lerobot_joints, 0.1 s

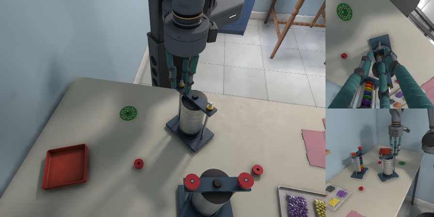R joints 44 1 2 131 -15 56 -96, 343 -277 212, -1 0 -100, -60 80 1, 33. Torso joints 796. Base. Camera 668 -539 657, -50 30 -81, 54 84 -2
{"j1.pos": 43.6, "j2.pos": 1.1, "j3.pos": 2.1, "j4.pos": 130.6, "j5.pos": -14.9, "j6.pos": 55.6, "j7.pos": -96.1, "grip.pos": 26, "t1.pos": 796.4, "forward.pos": 0.0, "left.pos": 0.0, "turn_left.pos": 0.0}

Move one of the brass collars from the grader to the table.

{"j1.pos": 43.6, "j2.pos": 1.1, "j3.pos": 2.1, "j4.pos": 130.8, "j5.pos": -14.8, "j6.pos": 55.2, "j7.pos": -95.9, "grip.pos": 26, "t1.pos": 796.4, "forward.pos": 0.1, "left.pos": 0.1, "turn_left.pos": 0.0}
